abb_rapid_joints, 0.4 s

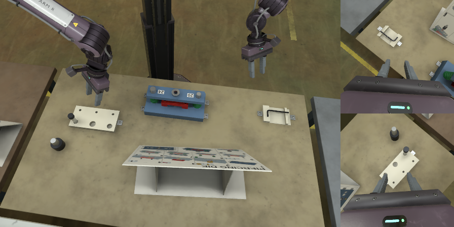R joints 102 65 -136 122 -70 -34 34, 360 -380 160, 15 -38 -91, -93 -37 0, 54. L joints 88 71 -125 123 -35 -44 -47, 434 280 154, 50 8 -86, 15 -99 0, 40. Torso joints 914. Base. Camera 888 -227 902, -45 13 -89, 29 96 -1
T_ROB_R: MoveAbsJ [102.2,64.9,-136.3,121.7,-70.4,-33.9,34.3], vmax, fine, tool0;
T_ROB_R: g_MoveTo 53.9;
T_ROB_L: MoveAbsJ [87.7,70.6,-125.2,123.5,-34.7,-43.8,-46.6], vmax, fine, tool0;
T_ROB_L: g_MoveTo 39.6;
Set_torso [914.2];
Set_base [0.0,0.0,0.0];

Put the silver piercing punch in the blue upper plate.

T_ROB_R: MoveAbsJ [95.8,92.9,-130.0,118.7,-51.0,-40.5,-18.6], vmax, fine, tool0;
T_ROB_L: MoveAbsJ [87.6,70.3,-125.1,123.2,-34.7,-43.6,-46.6], vmax, fine, tool0;
